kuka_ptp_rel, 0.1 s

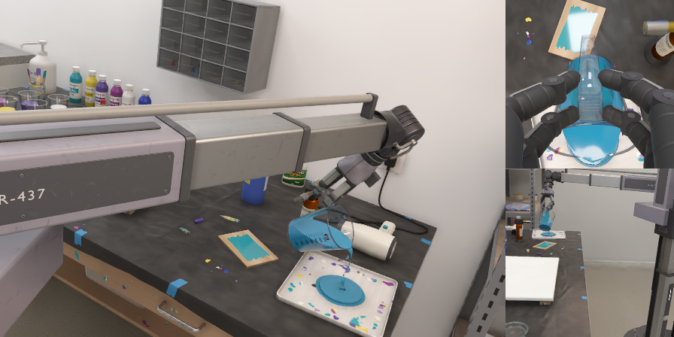R joints -44 198 198 30 -98 -13, 577 669 227, -44 26 -86, 52 85 0, 13, tips 18 -14 145, 18 15 146, -18 18 146, -18 -17 146. Torso joints 909. Camera 416 -352 691, -2 92 -39, 98 9 16

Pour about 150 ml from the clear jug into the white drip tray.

GRIP(0.0)
